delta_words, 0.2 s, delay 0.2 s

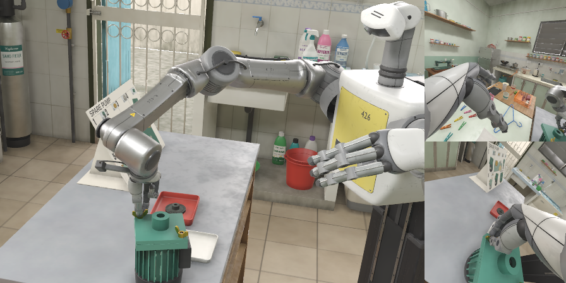R -136 641 1102, -1 100 0, 7 0 100, 2, tips 18 44 131, 25 60 133, 7 65 138, -12 46 60. L 220 328 733, -67 62 40, 69 32 65, 104, tips 9 10 133, 25 -112 135, 7 -113 135, -11 -113 131. Base. Camera 818, 2 38 93, 100 -6 0

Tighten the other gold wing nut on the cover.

R up 20 away 1 tipnear 1 ccw 9 tipleft 1 open 18t498489502i501511502m500509497r500498504 L right 0 B500500500
